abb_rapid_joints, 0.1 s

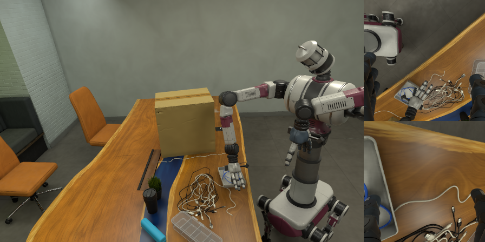R joints 93 31 20 96 136 -7 137, 480 -225 819, 25 37 -89, 50 74 45, 126, tips 0 -74 146, 23 103 129, 0 74 147, -23 103 129. L joints 133 25 53 102 127 70 58, 480 120 1222, 0 0 -100, 100 0 0, 126, tips 0 76 145, 23 -74 147, 0 -74 147, -23 -74 147. Torso joints 352. Camera 1423 537 1915, -53 -71 -46, -77 63 -8
T_ROB_R: MoveAbsJ [92.9,30.6,20.2,95.9,136.4,-7.3,137.3], vmax, fine, tool0;
T_ROB_R: g_MoveTo 126.1;
T_ROB_R: Set_thumb [0.0,-73.8,146.0];
T_ROB_R: Set_index [23.0,102.7,129.1];
T_ROB_R: Set_middle [0.0,74.3,146.8];
T_ROB_R: Set_ring [-23.0,102.6,128.8];
T_ROB_L: MoveAbsJ [133.5,25.1,53.0,102.4,126.6,70.5,57.8], vmax, fine, tool0;
T_ROB_L: g_MoveTo 126.1;
T_ROB_L: Set_thumb [0.0,75.7,144.9];
T_ROB_L: Set_index [23.0,-74.1,146.5];
T_ROB_L: Set_middle [0.0,-74.1,146.5];
T_ROB_L: Set_ring [-23.0,-74.1,146.5];
Set_torso [352.1];

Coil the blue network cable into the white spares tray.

T_ROB_R: MoveAbsJ [93.4,30.8,18.7,98.0,136.6,-9.4,136.9], vmax, fine, tool0;
T_ROB_R: Set_thumb [0.0,-75.5,144.6];
T_ROB_R: Set_index [23.0,103.0,129.3];
T_ROB_R: Set_middle [0.0,75.1,147.0];
T_ROB_R: Set_ring [-23.0,102.6,128.7];
